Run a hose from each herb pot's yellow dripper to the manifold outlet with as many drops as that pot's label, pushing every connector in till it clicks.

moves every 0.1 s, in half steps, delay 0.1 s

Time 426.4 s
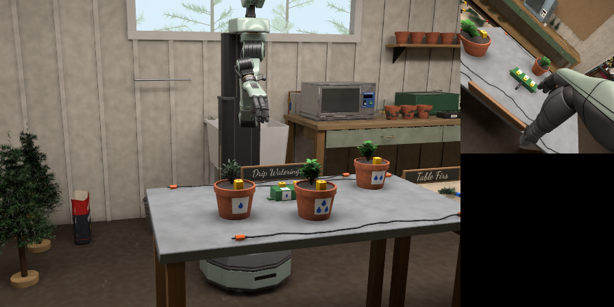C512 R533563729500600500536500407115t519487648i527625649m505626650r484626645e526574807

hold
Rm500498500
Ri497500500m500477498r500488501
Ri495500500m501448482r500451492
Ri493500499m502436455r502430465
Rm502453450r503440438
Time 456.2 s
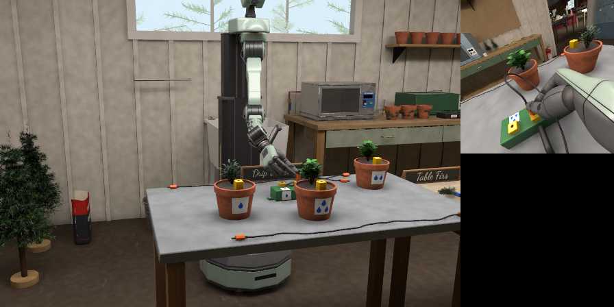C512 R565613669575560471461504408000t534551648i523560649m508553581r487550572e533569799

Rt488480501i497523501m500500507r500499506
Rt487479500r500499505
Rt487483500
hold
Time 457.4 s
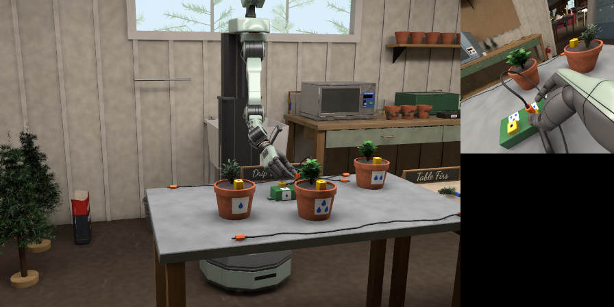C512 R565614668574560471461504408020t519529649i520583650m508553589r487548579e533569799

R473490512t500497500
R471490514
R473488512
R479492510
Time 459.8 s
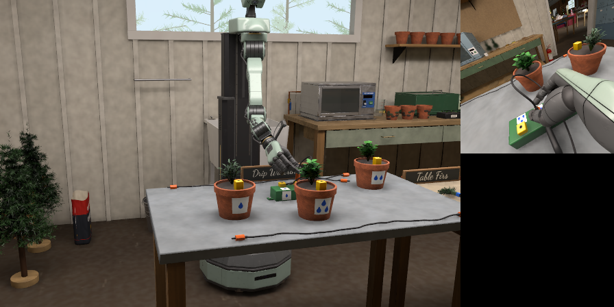C512 R569609669574560471461504408004t520539649i522572650m508553589r487548579e535570800

Rt500505500i500494500
R500502500t500505500i500494500
R500510500t500505500i501494500
R498520502t500506498i501493498
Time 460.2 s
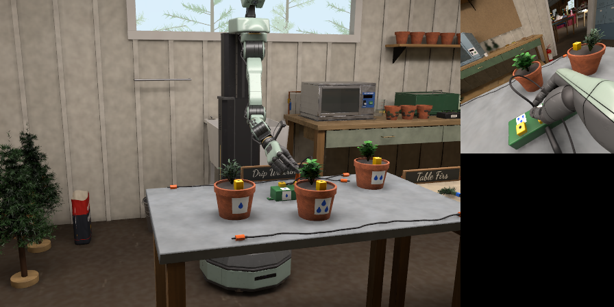C512 R569609668574560471461504408000t519543649i522567651m508553589r487548579e534570800

R496532502t501514496i503486496m500500497r500501497
R496544502t501521493i503480493m500500496r500500496
R496554502t499523493i503481493
R498562504m500500496r500500497
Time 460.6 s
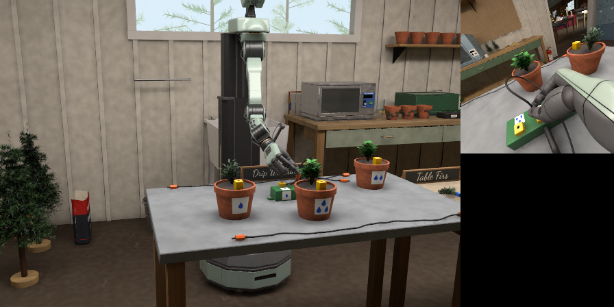C512 R568611668575559470461503408000t523542650i523562650m508553587r487549577e534569799

R501568508m500500496r500500497
R505570508t496524492m500500496r500500497
Rm500500496r500501497
Rm500500496r500501497
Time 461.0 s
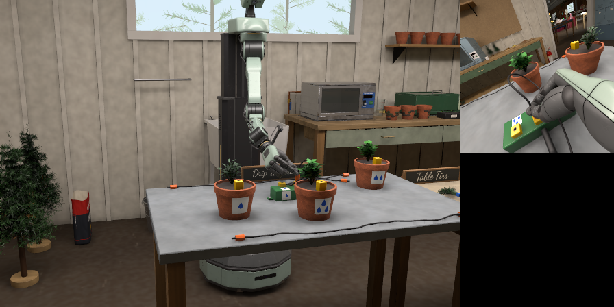C512 R566612667576557468461501408000t528542650i525562650m508553582r487548573e533568797

hold
Rm500501497r500501497
R511566511
hold
R511562511m500500499r500502499
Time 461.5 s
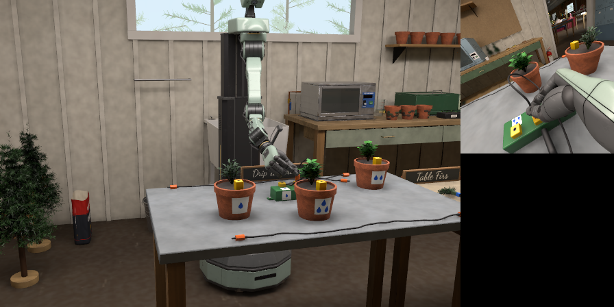C512 R566612667576557468461501408000t528542650i525562650m508554577r487550569e533568797

R511538509
R511512509
R512496505t494522493i500483493
R510494503t495518494i500486495
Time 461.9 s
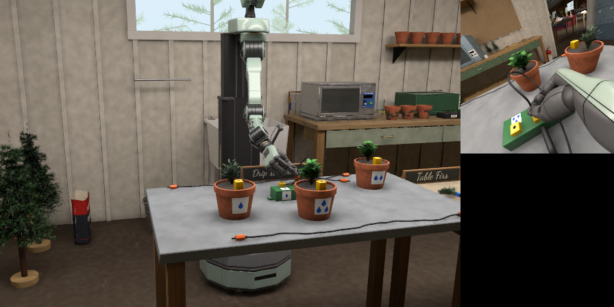C512 R566612668575559470461503408000t526543650i524562650m508554576r487552568e534569799

R508496503t497512496i501493497m500499503r500498503
Rt497500498i499506500m500500507r500497508
R506498500t498492499i498515500m500497510r500499508
Rt499490499i498518500m500499509r500499507
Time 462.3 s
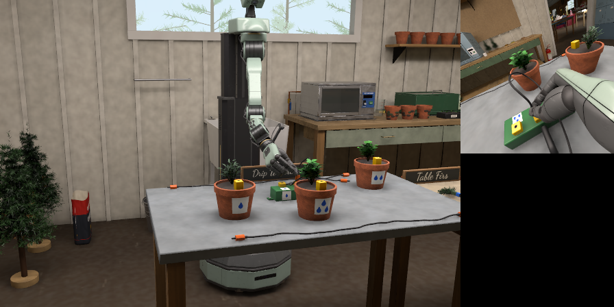C512 R567611668574560471461504408000t521544649i522564651m508553579r487550571e534570799

Rt499491500i498513499m500500503r500499505
Rt500496500i500504499m500500503
Rt500499500i500498499m500500503
Rt500498500i500500501m500500503r500500501
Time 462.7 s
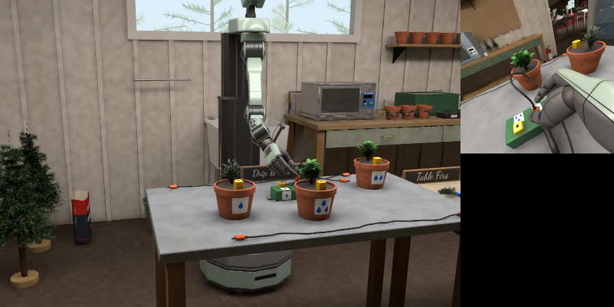C512 R568611668574560471461504408012t519534649i520580650m508552587r487549579e534570799

R494500504t500495500i499504500
R485500507t500492500i499508500
R473498510t500491500i499508499
R465496511
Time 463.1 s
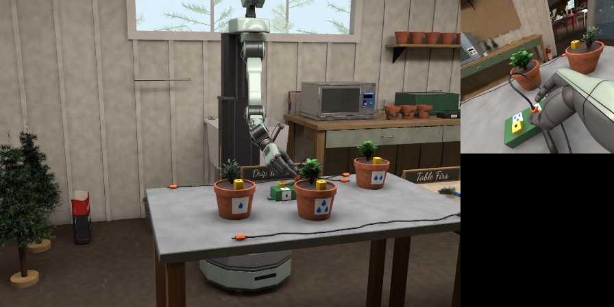C512 R566611669574560471461504408018t520530649i520583650m508552590r487549580e533570800

R461496513i500503500
R463498513
R473500512
R481498507
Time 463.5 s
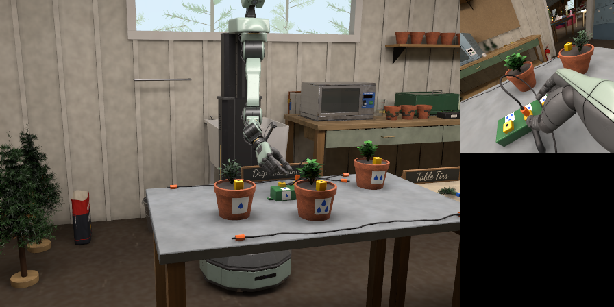C512 R558610672574560471461504408027t519524648i520589650m508552590r487549580e530572803

hold
R498500500
R498500500
hold
